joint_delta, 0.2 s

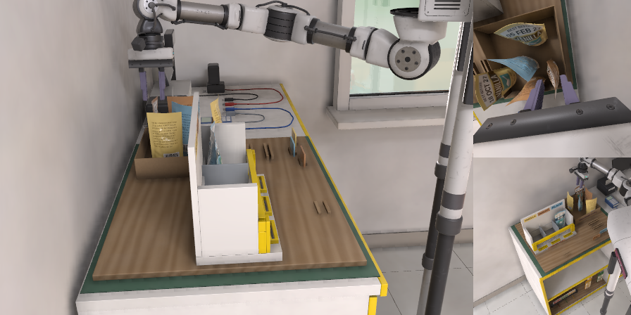R joints 13 99 -84 55 -77 96 -70, 867 198 175, -5 16 -99, 92 39 1, 33. Torso joints 628. Base. Camera 231 1289 527, 32 -86 -40, -94 -34 -3

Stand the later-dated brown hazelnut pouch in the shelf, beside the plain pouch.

R503477489509492484501500 B500500500
